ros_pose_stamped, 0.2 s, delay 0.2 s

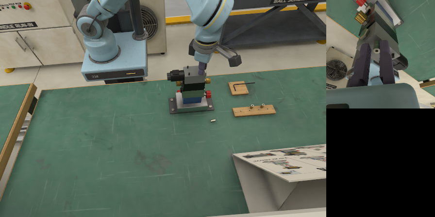R 445 413 218, 0 1 -100, 87 -50 0, 16. Base. Camera 873 286 654, -56 -1 -83, 6 100 -5
pose: {position: {x: 0.4450, y: 0.4130, z: 0.2181}, orientation: {x: -0.866, y: -0.499, z: -0.001, w: 0.003}}
gripper: {position: 0.0155}
base: {forward: 0.0000, left: 0.0000, turn_left: 0.000}

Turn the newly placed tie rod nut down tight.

pose: {position: {x: 0.4460, y: 0.4186, z: 0.2185}, orientation: {x: -0.537, y: -0.843, z: -0.002, w: 0.003}}
gripper: {position: 0.0246}
base: {forward: 0.0000, left: -0.0002, turn_left: 0.000}
